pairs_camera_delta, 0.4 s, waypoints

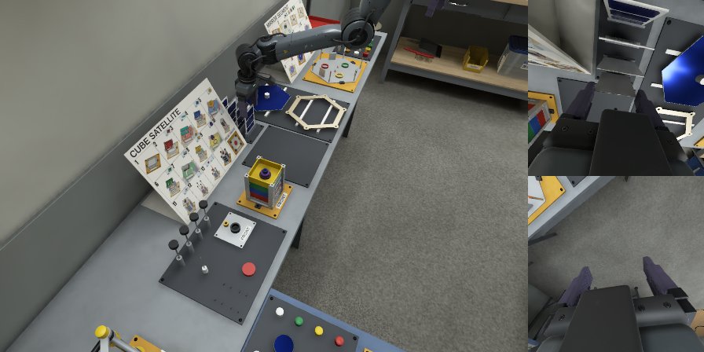R 788 -765 1420, -1 65 76, 71 -53 46, 94. L -59 -265 1194, 0 65 76, 43 -69 59, 74. Base. Camera 862, 0 -65 -76

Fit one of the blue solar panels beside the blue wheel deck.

L: position x=+0 y=-9 z=-12 rotation rx=+0.0 ry=-0.3 rz=-0.4 grip=-11 | base forward=+0 left=+0 turn_left=+0.0
